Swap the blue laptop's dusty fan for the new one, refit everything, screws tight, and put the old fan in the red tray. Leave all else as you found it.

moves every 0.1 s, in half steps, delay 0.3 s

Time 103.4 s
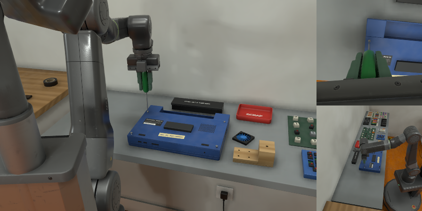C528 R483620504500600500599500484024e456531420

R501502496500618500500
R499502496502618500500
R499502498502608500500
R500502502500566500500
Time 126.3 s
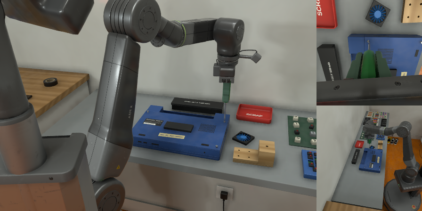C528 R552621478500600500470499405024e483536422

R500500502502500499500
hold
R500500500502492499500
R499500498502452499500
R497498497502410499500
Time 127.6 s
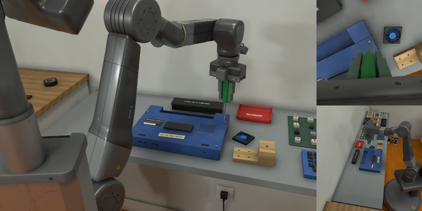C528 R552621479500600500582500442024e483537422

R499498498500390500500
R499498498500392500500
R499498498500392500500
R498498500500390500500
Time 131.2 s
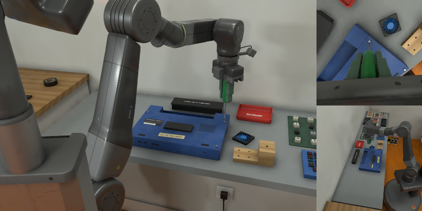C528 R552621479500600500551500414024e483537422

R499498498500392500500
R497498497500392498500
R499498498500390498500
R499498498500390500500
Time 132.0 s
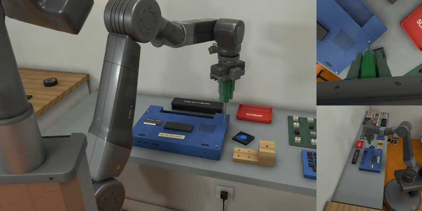C528 R552621479500600500580500560024e483537422

R499494498500464500500
R497490497500532500500
R497492497500580500500
R498494500500606500500
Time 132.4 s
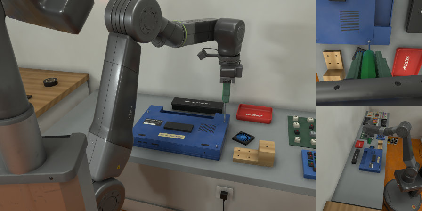C528 R553621479500600500520500598024e484537422

R498496500500614500500
R496498499500614500500
R497498497500616500500
R499498498498616500500
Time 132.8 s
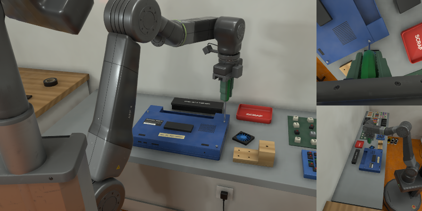C528 R552620479500600500575500566024e483536422

R498498500500616500500
R498498500500616500500
R498498500500616500500
R498498500500618500500
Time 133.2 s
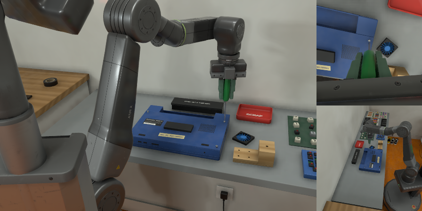C528 R552620479500600500600500495024e483536422

R497500497500618500500
R497500495500616500500
R499502496500616500500
R499502498500608500500
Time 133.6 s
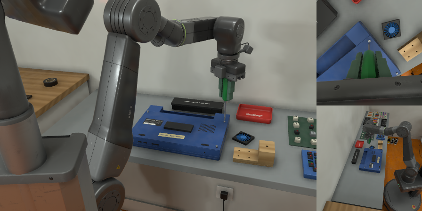C528 R552620479500600500549500413024e483536422

R500504502500566500500
R501504506500524498500
R501504506
hold
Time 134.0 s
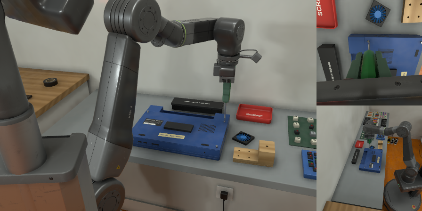C528 R552621478500600500470500405024e483536422

hold
R498500500502452500500
R497498497502404500500
R497498497502390500500
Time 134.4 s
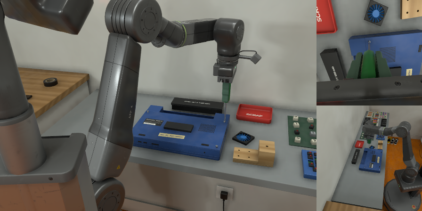C528 R552621479500600499465499406024e484537423

R497498497502390500500
R497498497502390500500
R497498497500392500500
R496498499500392500500
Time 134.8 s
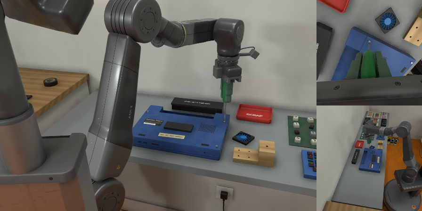C528 R552621479500600500531500405024e483537423

R498498500500390500500
R499498498500390500500
R499498498500390500500
R499498498500390500500
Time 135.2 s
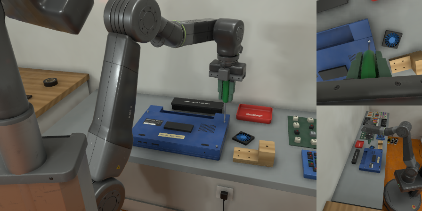C528 R552621479500600500587500450024e483537422

R499498498500390500500
R499498498500390500500
R498498500500392500500
R498498500500392500500
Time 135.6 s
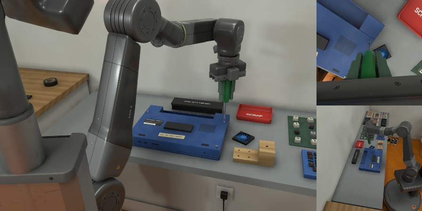C528 R552621479500600500591500542024e483537422

R498496500500402500500
R499494498500462500500
R497490497500532500500
R497492497500580500500
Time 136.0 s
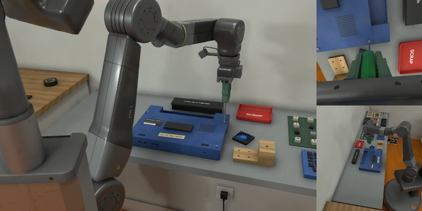C528 R552621479500600500531500595024e483537422

R498494500500604500500
R498496500500614500500
R497498497500616500500
R497498497500616500500
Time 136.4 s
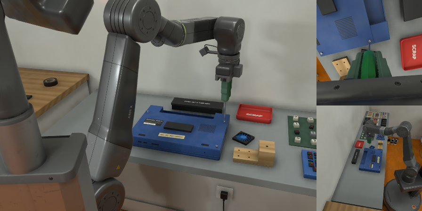C528 R552620479500600500558500581024e483536422

R498498500500616500500
R498498500500616500500
R498498500500616500500
R498498500500618500500
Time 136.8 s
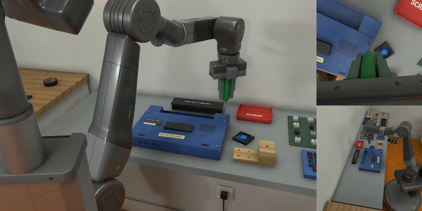C528 R552620479500600500600500506024e483536422

R498498500500618500500
R499500498500616500500
R499502496500616500500
R497502495500616500500
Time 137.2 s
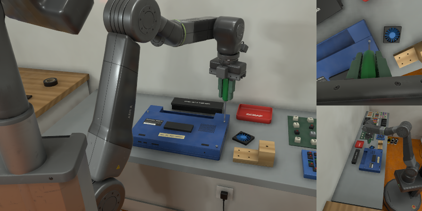C528 R552620479500600500567500426024e483536422

R497502497500608500500
R500502502500568500500
R501504506
hold
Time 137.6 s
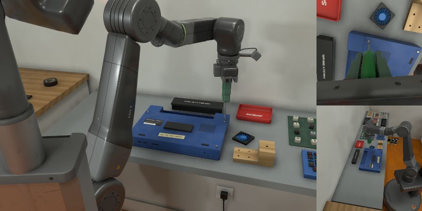C528 R552621478500600500485500401024e483536422

hold
R500500502502500499500
hold
R500500502502492499500
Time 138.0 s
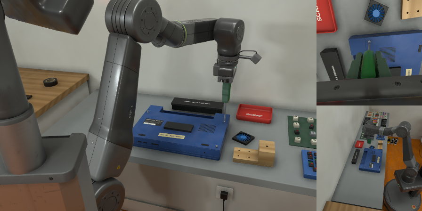C528 R552621479500600499466499406024e484537423

R498500500502452499500
R497498497502412499500
R497498495502394499500
R497498497502390500500
R499498498500390500500
R498498500500390500500
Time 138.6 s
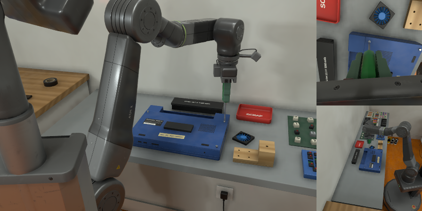C528 R552621479500600499500499400024e483537423

R498498500500390500500
R499498498500390500500
R497498497500392500500
R497498497500392500500
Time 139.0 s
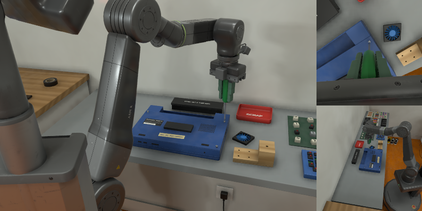C528 R552621479500600500575500434024e483537422

R499498498500390500500
R499498498500390500500
R498498500500390500500
R498498500500390500500
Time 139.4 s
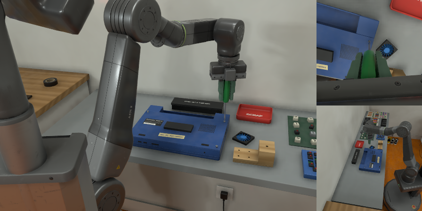C528 R552621479500600500600500501024e483536422

R499498498500390500500
R499496498500402500500
R499494498500464500500
R497490497500532500500
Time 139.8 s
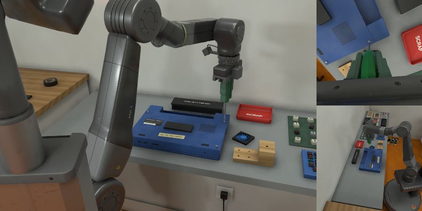C528 R552621479500600500557500582024e483537422

R497492497500580500500
R498494500500606500500
R498496500500614500500
R496498499500616500500
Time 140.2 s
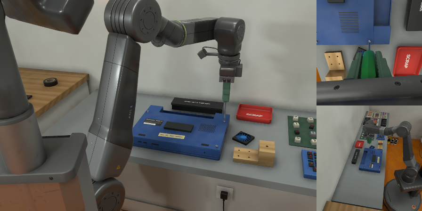C528 R552620479500600500532500595024e483536422

R496498499500616500500
R499498498500616500500
R499498498500616500500
R498498500500616500500
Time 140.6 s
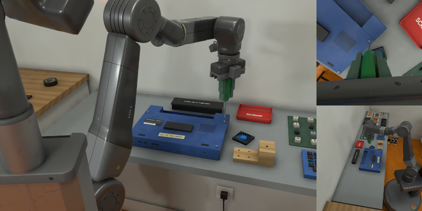C528 R552620479500600500592500538024e483536422

R498498500500616500500
R498498500500616500500
R499500498500618500500
R499502498500618500500
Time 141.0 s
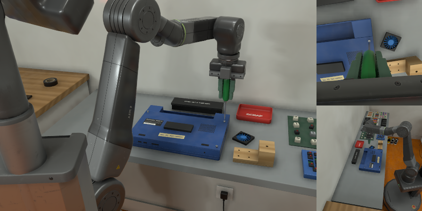C528 R552620479500600500588500452024e483536422

R497502495500616500500
R497502497500608500500
R500502502500568500500
R501504506
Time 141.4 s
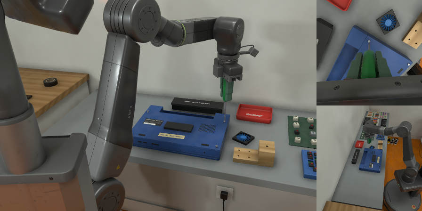C528 R552620479500600500528500404024e483536422

hold
hold
R498500501502500499500
hold
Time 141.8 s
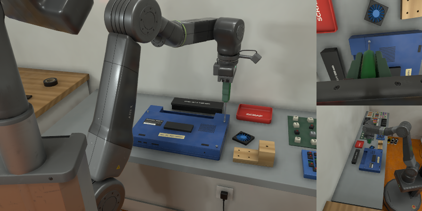C528 R552621479500600499466499406024e484537423

R500500500502492499500
R499500498502452500500
R497498497502412500500
R497498497502394499500
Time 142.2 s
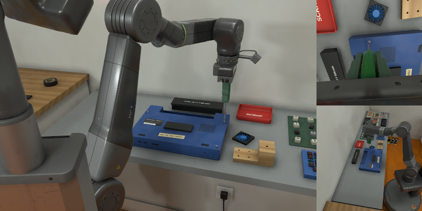C528 R552621479500600499466499406024e484537423

R497498497502390500500
R499498498500390500500
R498498500500392500500
R498498500500390500500
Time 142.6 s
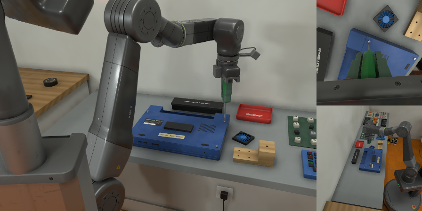C528 R552621479500600500521500402024e483537422

R499498498500390500500
R499498498500392500500
R499500498500392500500
R499498498500390500500
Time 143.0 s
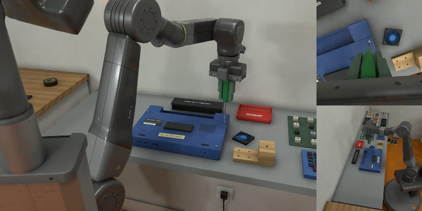C528 R552621479500600500581500442024e483537422

R499498498500390500500
R499498498500390500500
R497498497500390500500
R499498498500390500500
